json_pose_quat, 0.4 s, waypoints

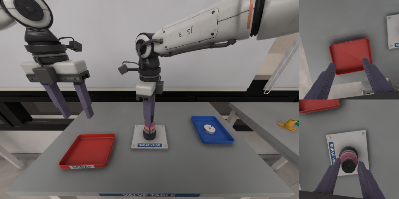R 471 3 111, 0 0 -100, 96 -26 1, 41. L 419 240 174, 0 0 -100, 0 -100 0, 65. Base. Camera 160 1 384, 86 1 -51, 1 -100 0
{"right": {"position": [0.471, 0.003, 0.111], "rotation": [0.003, 0.795, 0.606, 0.000], "gripper": 0.041}, "left": {"position": [0.419, 0.240, 0.174], "rotation": [0.000, 1.000, 0.001, 0.001], "gripper": 0.065}, "base": [0.000, 0.000, 0.000]}

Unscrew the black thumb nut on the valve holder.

{"right": {"rotation": [0.003, 0.796, 0.606, 0.001], "gripper": 0.001}, "left": {"position": [0.419, 0.239, 0.174]}}
